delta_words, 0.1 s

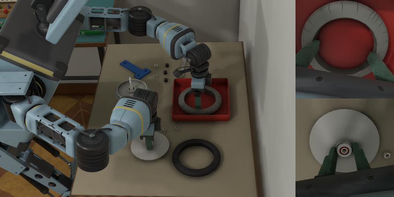R -102 1295 1224, 0 100 0, 10 0 99, 33. L 95 1295 1450, 1 100 0, 20 0 98, 101. Base. Camera 1322, -6 66 75, 100 9 0

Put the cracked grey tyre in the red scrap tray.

R left 1 down 3 near 1 tipaway 0 open 19 L right 0 cw 1 close 10 B500500500
